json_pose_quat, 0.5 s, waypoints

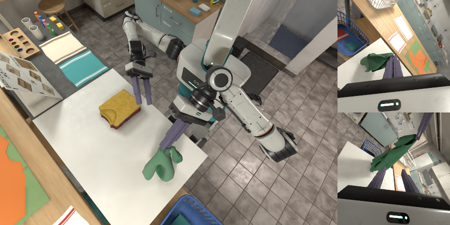R 408 -97 328, 53 79 -31, 68 -18 71, 57. L 508 126 457, 74 1 -67, 59 -50 64, 2. Base. Camera 624 208 980, -35 -27 -90, -70 71 7
{"right": {"position": [0.408, -0.097, 0.328], "rotation": [0.040, -0.495, -0.641, -0.585], "gripper": 0.057}, "left": {"position": [0.508, 0.126, 0.457], "rotation": [0.200, 0.791, 0.460, 0.351], "gripper": 0.002}, "base": [0.000, 0.000, 0.000]}

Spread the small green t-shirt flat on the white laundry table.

{"right": {"position": [0.412, -0.089, 0.296], "rotation": [0.174, -0.559, -0.553, -0.593]}, "left": {"position": [0.503, 0.128, 0.456], "rotation": [0.225, 0.749, 0.529, 0.328], "gripper": 0.003}}
